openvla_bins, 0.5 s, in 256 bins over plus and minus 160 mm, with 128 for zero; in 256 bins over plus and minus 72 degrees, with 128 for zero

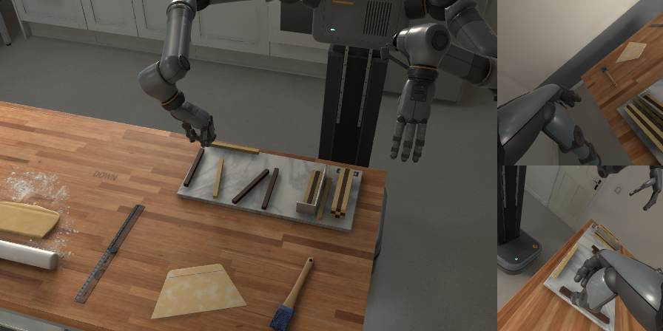R -140 -75 1507, -4 71 70, 97 20 -15, 19, tips 16 29 124, 25 64 125, 6 64 125, -13 40 66. L 351 -64 1227, 2 72 69, 27 -67 69, 96, tips 17 13 122, 29 -106 123, 6 -107 125, -18 -107 121. Base. Camera 1979, -2 -72 -69

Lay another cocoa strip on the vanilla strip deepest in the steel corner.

130 148 149 128 128 128 50 128 128 128 128 128 128 128 128 128 128 128 128 128 128 128 128 128 128 255 128 128 128 128 128 128 128 128 128 128 128 128 128 128 128
